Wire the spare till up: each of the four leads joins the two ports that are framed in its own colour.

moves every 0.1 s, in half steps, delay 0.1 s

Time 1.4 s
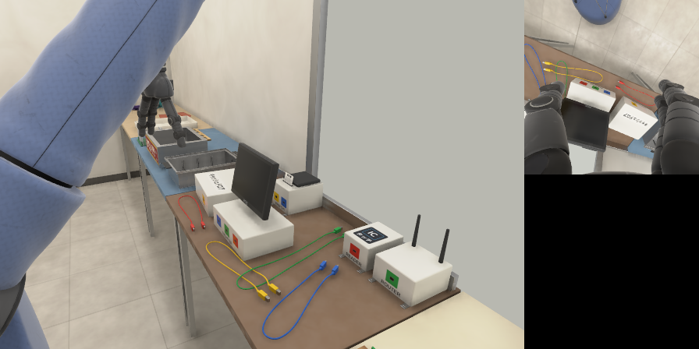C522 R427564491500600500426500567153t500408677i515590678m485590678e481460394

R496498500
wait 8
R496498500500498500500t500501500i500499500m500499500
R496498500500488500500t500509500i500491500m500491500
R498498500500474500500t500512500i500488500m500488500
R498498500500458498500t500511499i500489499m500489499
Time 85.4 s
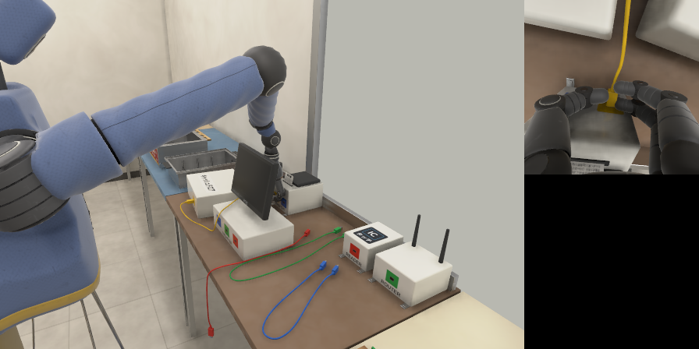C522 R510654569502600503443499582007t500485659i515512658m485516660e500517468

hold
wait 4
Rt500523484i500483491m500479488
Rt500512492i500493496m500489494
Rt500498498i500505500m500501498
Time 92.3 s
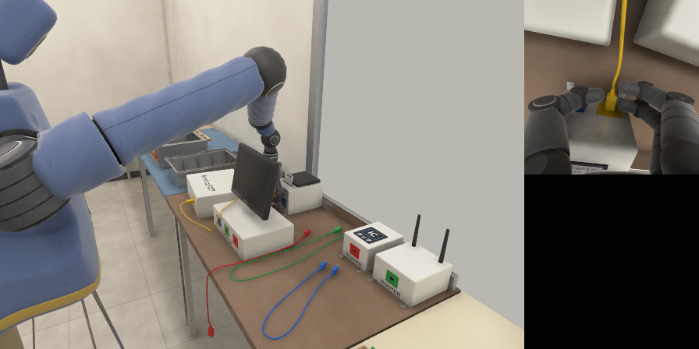C522 R508654569500600500444500583021t500477659i515521660m485521660e499517469

hold
Rt500501500i500499500m500499500
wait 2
R496482500e494492504
R492468500e492482502
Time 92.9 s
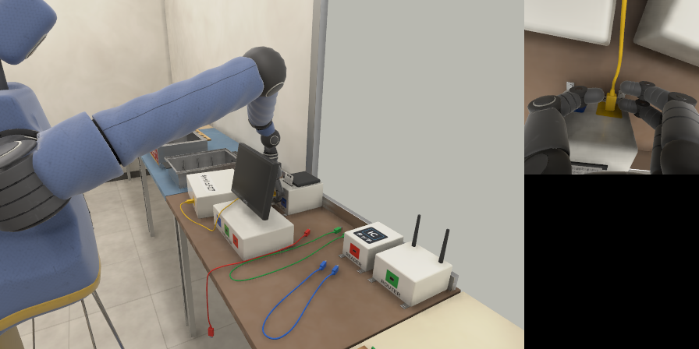C522 R508654569500600500444500583023t500477659i515522660m485522660e499517469

R488458499500502500500e492480500
R482456501500506500500
R474452509500512500500
R459450512498520500500
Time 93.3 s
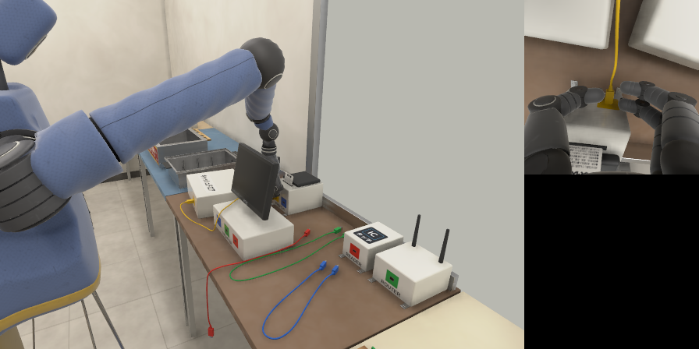C522 R507648569500600500445500583022t500477659i515522660m485522660e498512468

R437442517498528500500
R417438520500536500500e481480513
R399440517500540500500e479480513
R389446508500540502500e481484513
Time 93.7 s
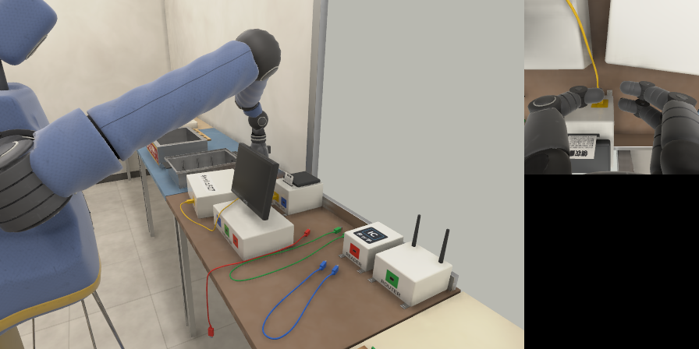C522 R494635572501600500463500593022t500477659i515522660m485522660e495507468

R386452494500536502500e488486505
R389456474500528502500e496482494
R407462441498508502500
R431468412498488502500
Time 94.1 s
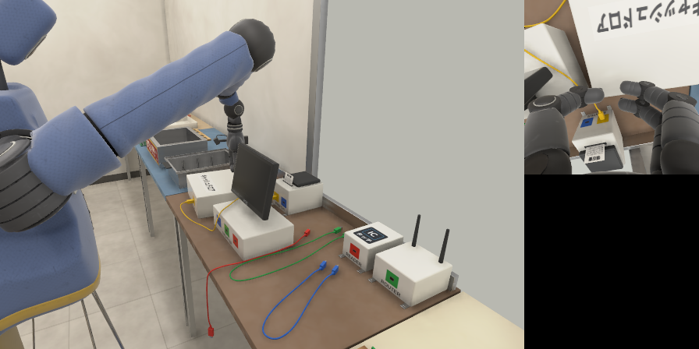C522 R471625571501600501488499599022t500477659i515522660m485522660e492501468

R458476392500470502500
R478484381500454502500e535464414
R495494374498444502500e533464410
R503504374496440500500e535474408
